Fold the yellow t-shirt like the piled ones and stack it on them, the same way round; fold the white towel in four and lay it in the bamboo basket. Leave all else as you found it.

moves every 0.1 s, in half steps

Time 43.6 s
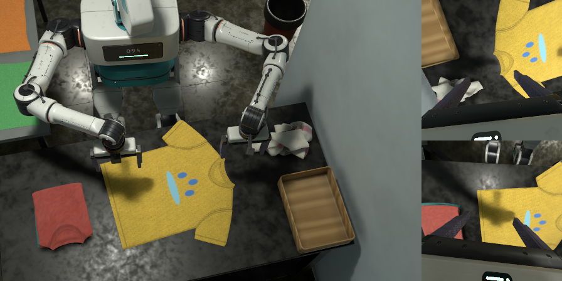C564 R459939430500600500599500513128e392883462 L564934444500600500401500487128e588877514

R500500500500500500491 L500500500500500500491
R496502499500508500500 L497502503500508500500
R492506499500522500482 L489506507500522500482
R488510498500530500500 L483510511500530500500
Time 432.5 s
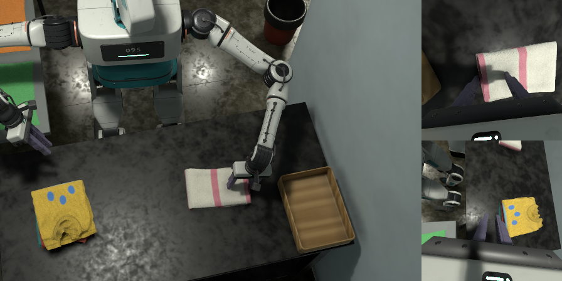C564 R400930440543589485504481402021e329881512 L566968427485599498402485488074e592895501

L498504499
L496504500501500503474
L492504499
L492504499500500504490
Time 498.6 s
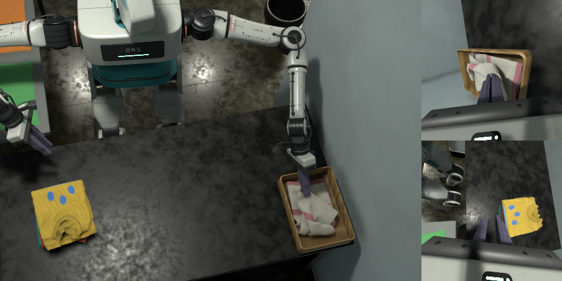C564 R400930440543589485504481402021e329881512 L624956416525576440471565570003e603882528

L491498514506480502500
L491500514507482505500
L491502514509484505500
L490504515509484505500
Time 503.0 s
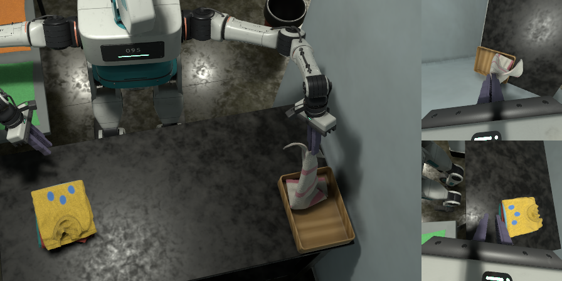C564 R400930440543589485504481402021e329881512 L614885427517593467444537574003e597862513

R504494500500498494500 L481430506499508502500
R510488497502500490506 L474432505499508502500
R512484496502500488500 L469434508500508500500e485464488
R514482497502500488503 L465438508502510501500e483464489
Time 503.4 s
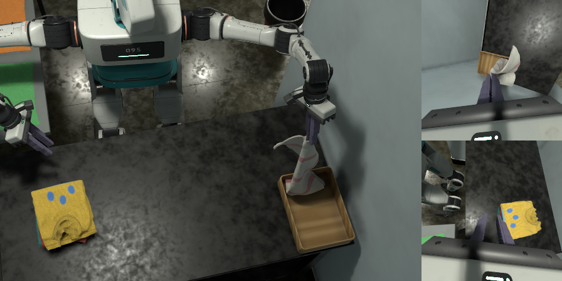C564 R402928440549586486504482402027e329881512 L610871428515593466448537577003e594855510

R516482497500500487500 L456442509501510503500e483468489
R516484497500500487503 L449448511499508502500e487474495
R518482498502500488500 L444456513499508502500e490474503
R520482497502500488503 L438464513500510504500e490470509
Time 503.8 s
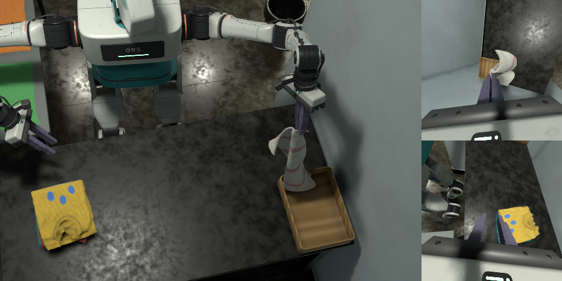C564 R406924439558581487502483401036e330881512 L597859431511593465453536581003e591849509

R523482496502500488500 L433474514500510504500e492470516
R524484498502498488500 L429482514501508503500e493476519
R523484500502498488500 L429488514501508503500e495478519
R526484499503500486506 L429494514500510504500e497484518
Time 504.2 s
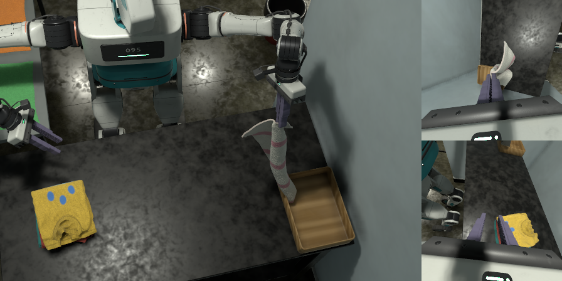C564 R411920439565575489501485401042e330879510 L581855434507593464458535584003e589843512

R528484500503500486500 L429502512499510504500
R528484500500500487500 L432506511500510504500
R528484500500500487500 L432508511500510504500
R528486500502500488505 L432510511501510503500
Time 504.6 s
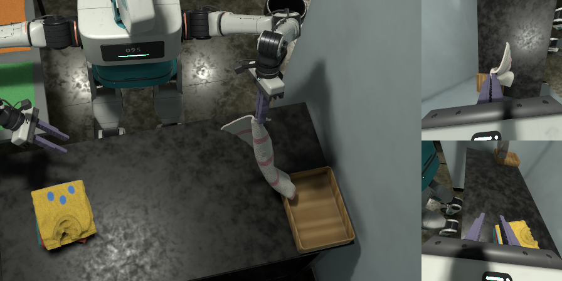C564 R417916439572569490500486401047e330879509 L566857437502593464463535586003e589842513

R530486500502500488500 L434512510501508503500
R530486500502500488503 L435516508500508504500
R530486500502498488500 L437516509499510504500e498498499
R530488500500498487503 L440516507499510502500e496496499
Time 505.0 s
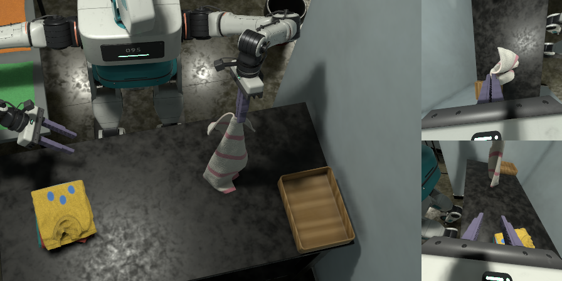C564 R424913438578562492500488401053e330877507 L552860438498593463468534588003e589842512

R528488500501500485500 L442516508501510503500e496496494
R527488502503500486500 L442518506500510504500
R527490502502500488500 L445518505500510504500
R527490502502500488500 L447518504499508502500
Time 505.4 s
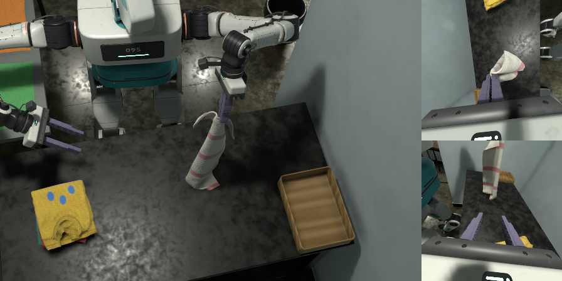C564 R430911439583555493498490401053e331876505 L541863440494593464473534590003e588841510

R527490502502500488500 L449518505499508502500
R525490503502500488500 L449516505501510503500
R523492502502500490500 L452516503501510503500
R521494501501500492500 L454516502499510502500e492496493
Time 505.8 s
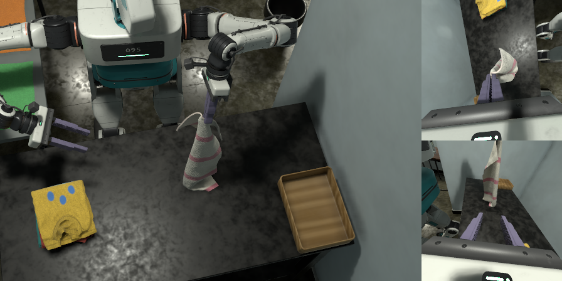C564 R436909439588548494498492400053e331876503 L528868441491593464479533592003e586841507

R521494501 L459514502499508504500e493496495
R519494501 L461514502
R517496500 L464514499
R513498500 L468512499500502500500
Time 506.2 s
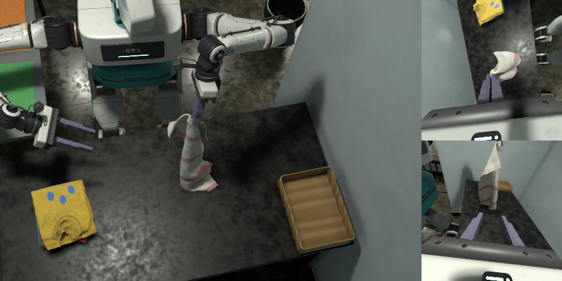C564 R440908439588547494498492400053e332875501 L520871441489593464481534592003e584840505

R508498501 L480506501
hold
hold
L500500500500502500500
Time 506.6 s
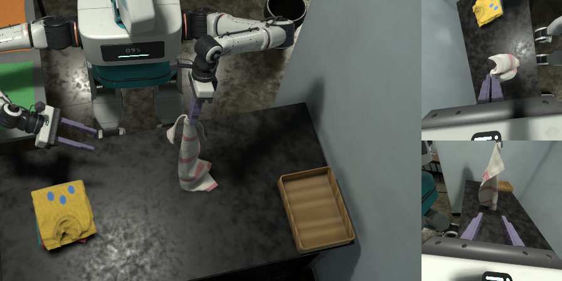C564 R441908439588547494498492400053e332874500 L518872441488593464482534592003e583840504

hold
hold
hold
hold
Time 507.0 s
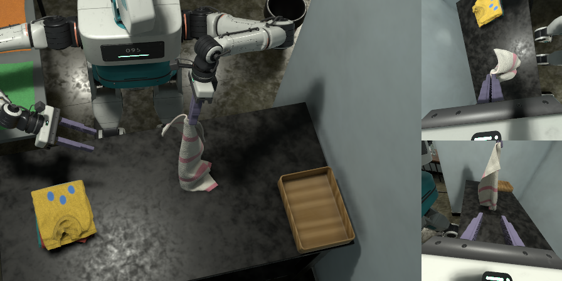C564 R440908439588547494498492400053e332874501 L518872441488593464482534592003e583840504

hold
hold
hold
hold
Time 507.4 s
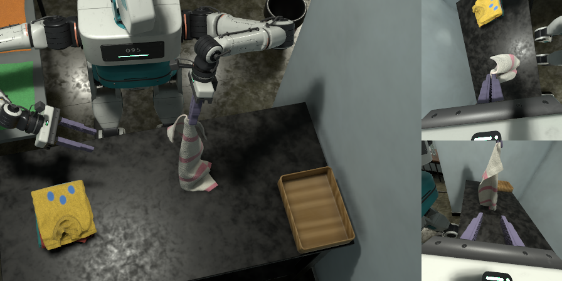C564 R440908439588547494498492400053e332874501 L518872441488593464482534592003e583840504

hold
hold
hold
hold
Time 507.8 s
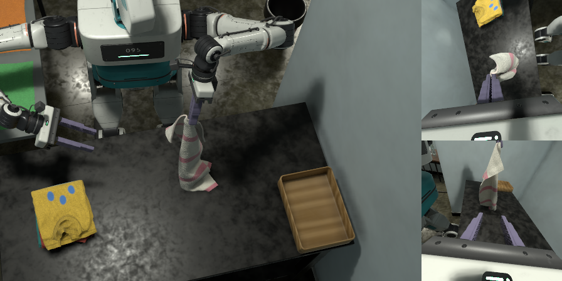C564 R440908439588547494498492400053e332874501 L518872441488593464482534592003e583840504

hold
hold
hold
hold
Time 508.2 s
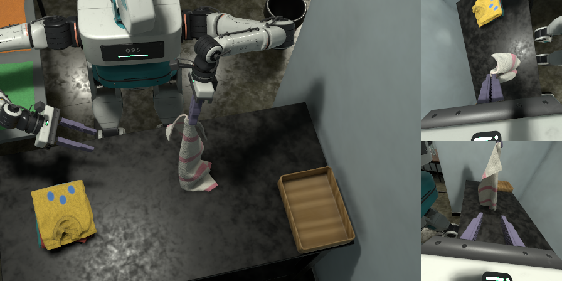C564 R440908439588547494498492400053e332874501 L518872441488593464482534592003e583840504

hold
hold
hold
hold
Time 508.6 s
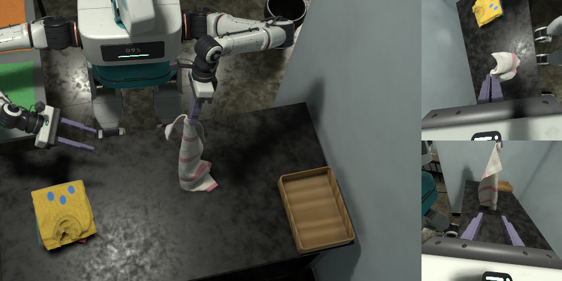C564 R440908439588547494498492400053e332874501 L518872441488593464482534592003e583840504

hold
hold
hold
hold
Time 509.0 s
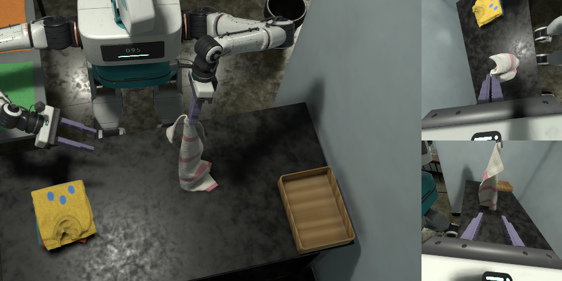C564 R440908439588547494498492400053e332874501 L518872441488593464482534592003e583840504

hold
hold
hold
hold
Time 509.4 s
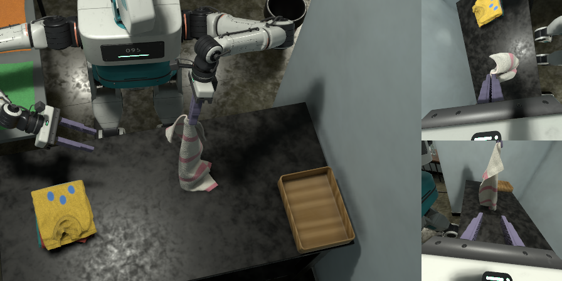C564 R440908439588547494498492400053e332874501 L518872441488593464482534592003e583840504

hold
hold
hold
hold
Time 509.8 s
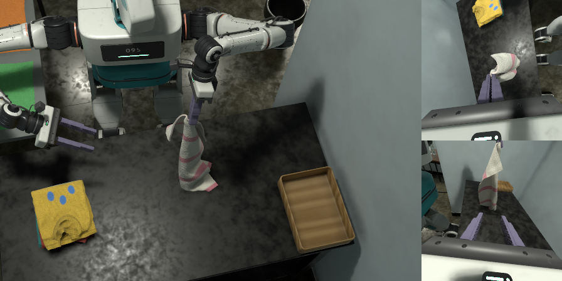C564 R440908439588547494498492400053e332874501 L518872441488593464482534592003e583840504

hold
hold
hold
hold
R507496505499498491500 L501500498500506500500
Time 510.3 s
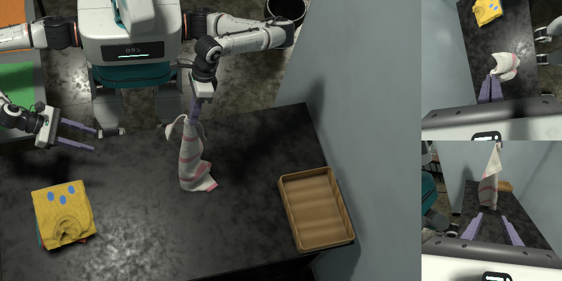C564 R440908439588547494498492400053e332874501 L518872441488593464482534592003e583840504

R513494505500498483500 L501500496503514499500
R515494506503500482500 L500500496503516499500
R518494504502502484500 L498500495503518497500
R521492508500500483500 L497498497501520496500
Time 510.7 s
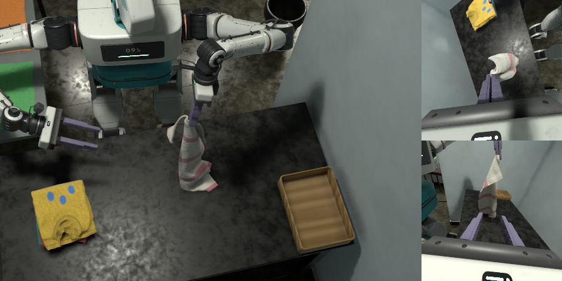C564 R444906441594533494497493400053e332876501 L518872440485593468495532595003e583841502

R521492506500500483500 L497498497501522498500
R521492506500500483500 L497500497503524499500
R521494508501500481500 L498500495503524497500e496500492
R522494508503500482500 L496500494501526496500
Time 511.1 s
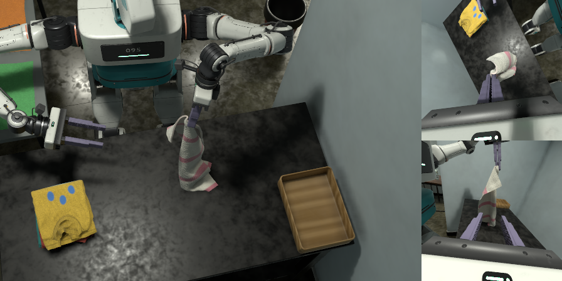C564 R449905442598520495496494400053e332876500 L517871439481594472513530594003e582842500

R524492509502502484500 L495500496501526496500
R525492507500502483500 L498502495501526496500
R525492507500500483500 L498500495501526496500
R524492509502500484500 L496500494501528496500
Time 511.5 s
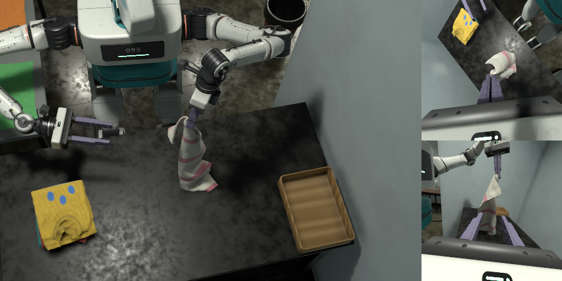C564 R455903444600507494494495400053e333877496 L517872438479595478533529590003e581843497

R524492509502500484500 L498500495502528494500
R524494509500500483500 L498498495502528494500
R525492507500500483500 L496500494501528496500
R525492507501500481500 L498500495501528496500e489498489
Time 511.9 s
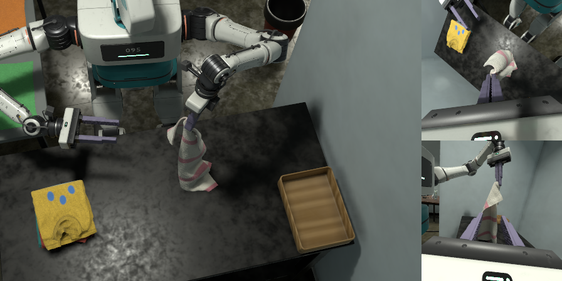C564 R460902445600496494494496400053e335880492 L516872437478596483550526582003e578843494

R522492508501502481500 L498500495500528496500
R521492508500502483500 L495500496500526496500
R522492508502500484500e514512473 L497500497500526496500
R523494506502500484500 L498500495500524496500
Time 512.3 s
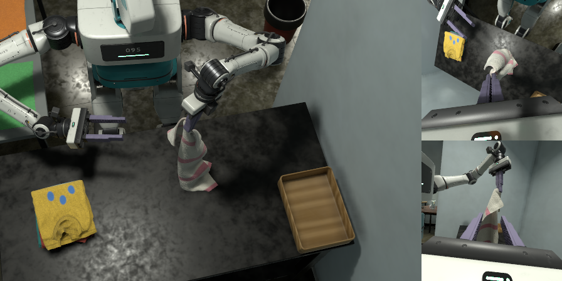C564 R466900447598481493493498400053e338883486 L515872436478597488569524569003e576843491

R521494508500500483500 L498500495500524496500
R519494507500500483500 L498500495500524496500
R517494506501502485500 L497498497499522497500
R517494506501502492500 L497500497499520497500
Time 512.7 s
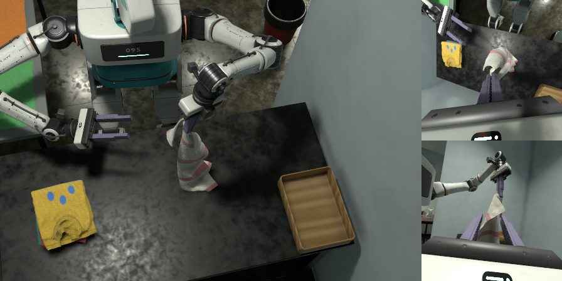C564 R469898449595471493492500400053e342889481 L515872435479597491579522557003e573843488

R517496506 L497500497499518497500
R515498506 L498500495501516498500
R513500505 L500500496501514498500
L500500500499508497500
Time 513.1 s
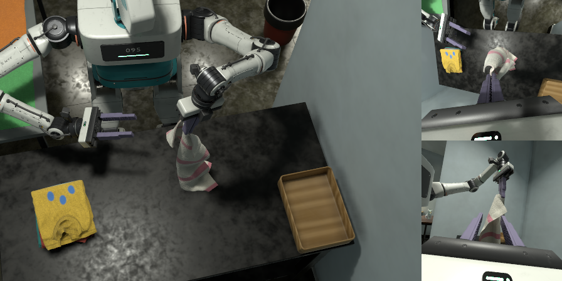C564 R473898450595469492492500400053e343890479 L514872434480598494586521546003e571844486

hold
L500498500
hold
R500500500
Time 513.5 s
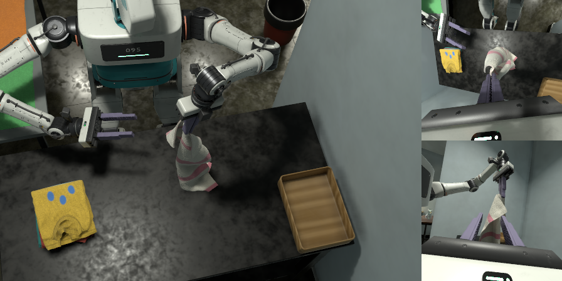C564 R473898450595470492492500400053e343890479 L514872434480598493586521546003e571844486

L500500500500502500500
hold
hold
hold
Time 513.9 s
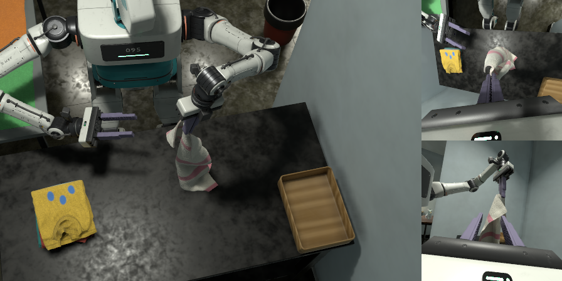C564 R473898450595470492492500400053e343890479 L514872434480598493587521545003e571844486

hold
hold
hold
hold
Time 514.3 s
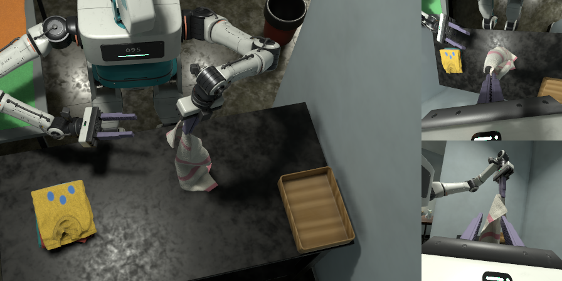C564 R473898450595470492492500400053e343890479 L514872434480598493587521545003e571844486

hold
hold
hold
hold
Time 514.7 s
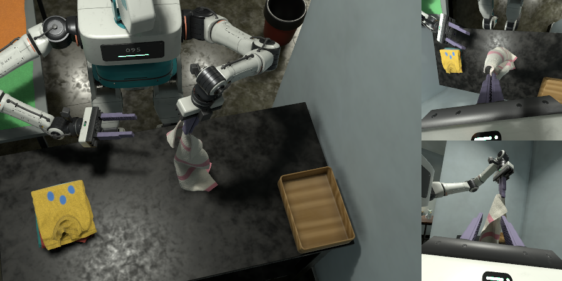C564 R473898450595470492492500400053e343890479 L514872434480598493587521545003e571844486

hold
hold
hold
hold
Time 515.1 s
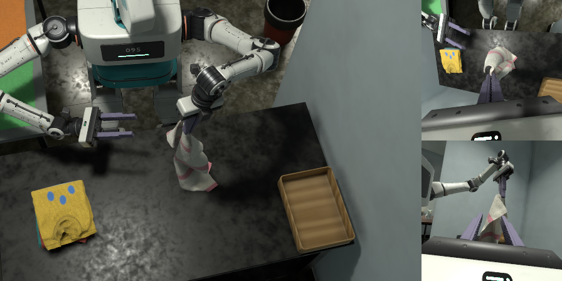C564 R473898450595470492492500400053e343890479 L514872434480598493587521545003e571844486

hold
hold
hold
hold
hold
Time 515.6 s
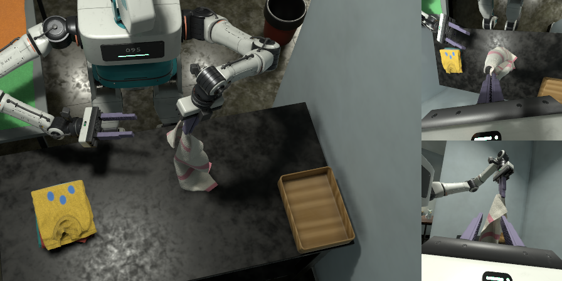C564 R473898450595470492492500400053e343890479 L514872434480598493587521545003e571844486

hold
hold
hold
hold
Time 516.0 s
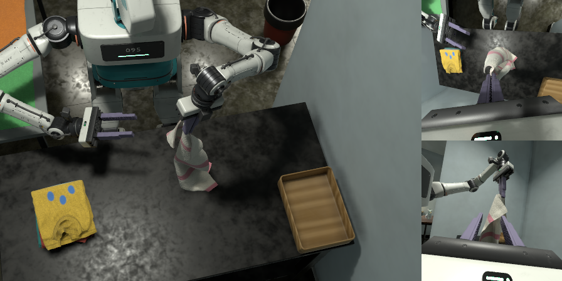C564 R473898450595470492492500400053e343890479 L514872434480598493587521545003e571844486

hold
hold
hold
hold
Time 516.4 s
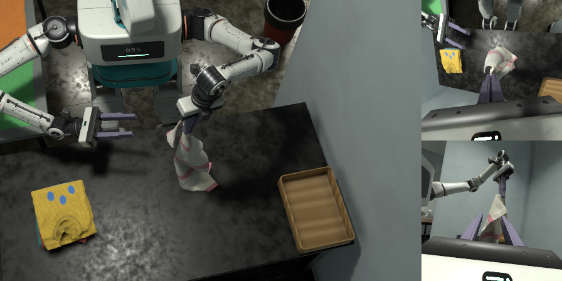C564 R473898450595470492492500400053e343890479 L514872434480598493587521545003e571844486

hold
hold
hold
R500492500 L499490502e495486507
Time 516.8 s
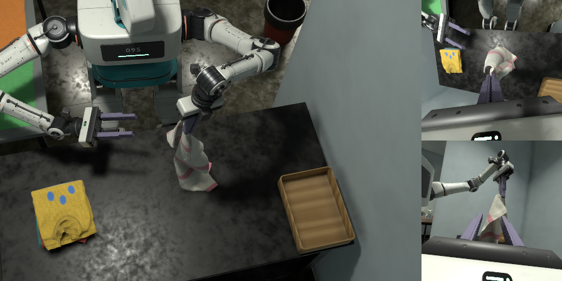C564 R473898450595470492492500400053e343890479 L514872434480598493587521545003e571844486

R502482501500498500500 L497480501502500501500e491476512
R501474503 L497474501e489474511
R499472502 L499474502e489480507
R499470502 L500470504e490482505
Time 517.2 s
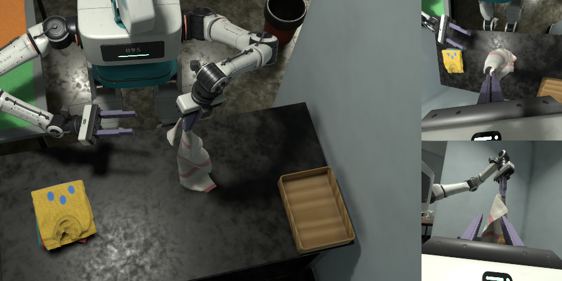C564 R473893450595470493493500400053e343888480 L514867434480598494587521546003e569839488

R499468502 L501468503e486478508
R499466504 L499466502e483472511
R499466504 L499464504e482476508
R499464502 L499462504e483480504
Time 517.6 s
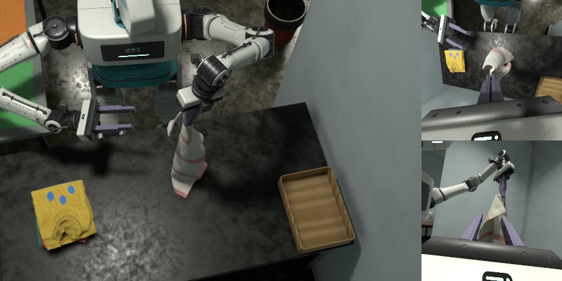C564 R473885451595470493493500400053e341886481 L514859435480598494586521546003e566833490

R501464503 L499466502e480476508
R499464502 L499466502e481474512
R499468504 L499466504e480478508
R499470504 L501468503e482484504
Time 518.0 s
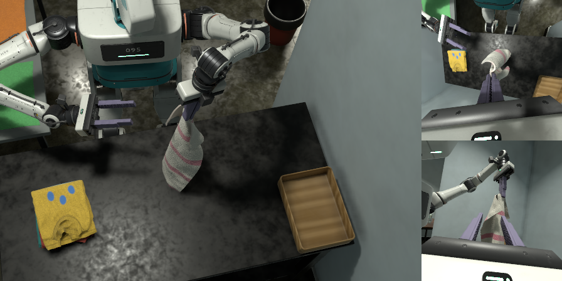C564 R473878451595470493493500400053e340883483 L514851435480598494586521546003e561828491

R499472502 L501472503e482488502
R499474502 L499474502e482486504
R499480502 L499478502e482484508
R500488500 L500488500
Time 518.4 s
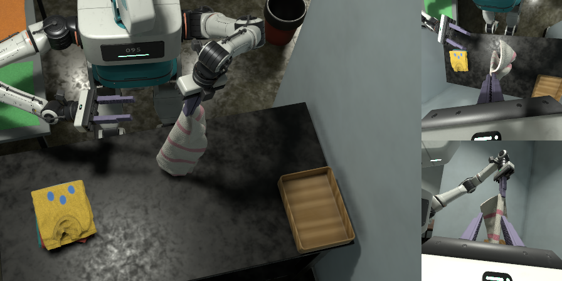C564 R473873452595470493493500400053e339881484 L514846436480598494587521546003e557825492

hold
hold
hold
hold
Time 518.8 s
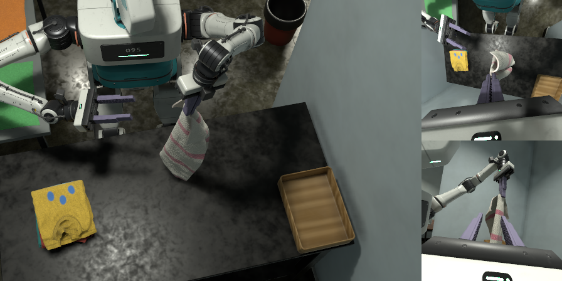C564 R473872452595470493493500400053e339881484 L514845436480598494586521546003e557824492

hold
hold
hold
hold
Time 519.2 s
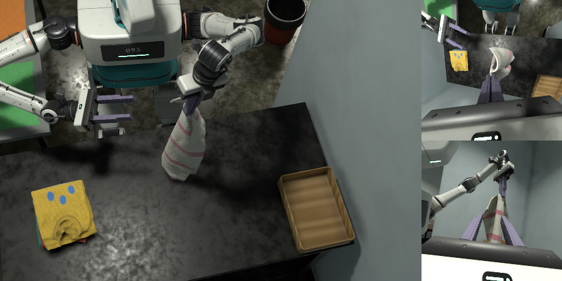C564 R473872452595470493493500400053e339881484 L514845436480598494586521546003e557824492

hold
hold
hold
hold
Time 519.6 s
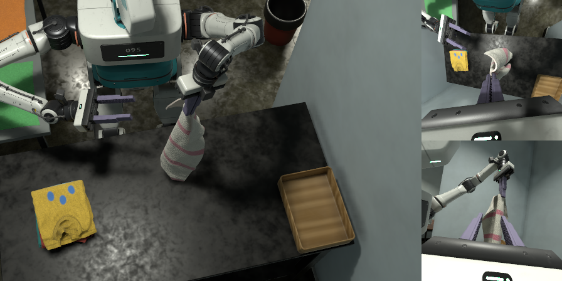C564 R473872452595470493493500400053e339881484 L514845436480598494586521546003e557824492

hold
hold
hold
hold
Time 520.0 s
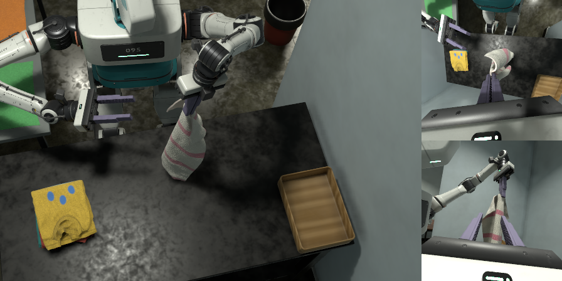C564 R473872452595470493493500400053e339881484 L514845436480598494586521546003e557824492

hold
hold
hold
hold
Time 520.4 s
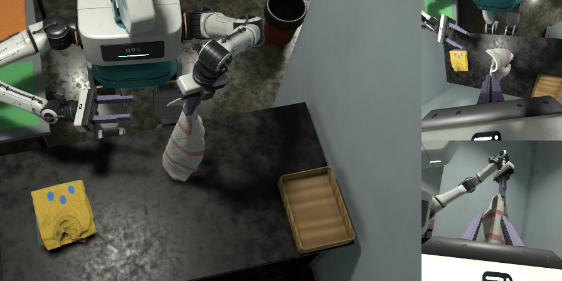C564 R473872452595470493493500400053e339881484 L514845436480598494586521546003e557824492

hold
hold
hold
hold
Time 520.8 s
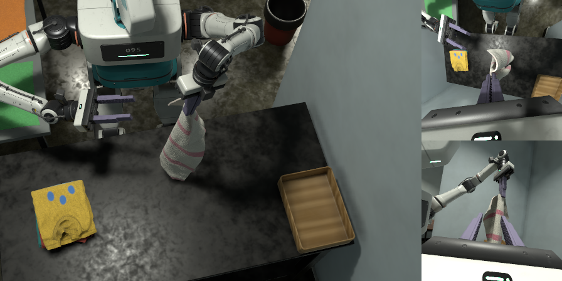C564 R473872452595470493493500400053e339881484 L514845436480598494586521546003e557824492

hold
hold
hold
hold
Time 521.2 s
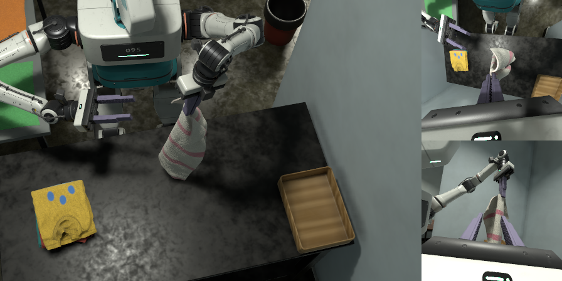C564 R473872452595470493493500400053e339881484 L514845436480598494586521546003e557824492

hold
hold
hold
hold
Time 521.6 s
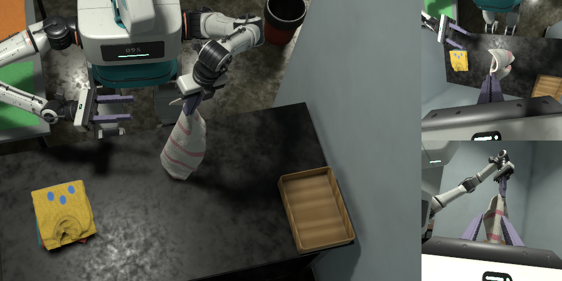C564 R473872452595470493493500400053e339881484 L514845436480598494586521546003e557824492

hold
hold
hold
hold
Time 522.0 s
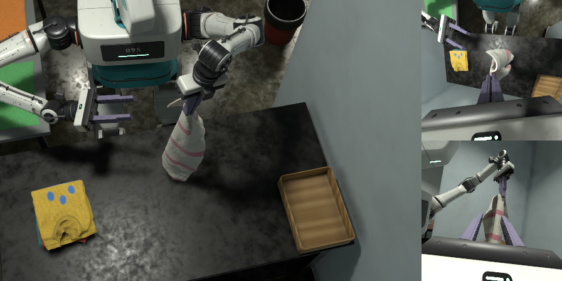C564 R473872452595470493493500400053e339881484 L514845436480598494586521546003e557824492

hold
hold
hold
hold
